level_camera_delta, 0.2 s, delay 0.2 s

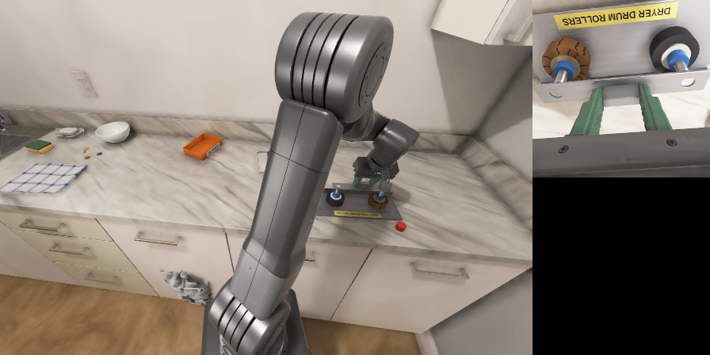R 321 489 531, 2 94 33, -100 0 8, 38. Base. Camera 600, 0 66 75, 100 0 0

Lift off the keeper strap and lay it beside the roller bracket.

R496510451500500500462 B500500500
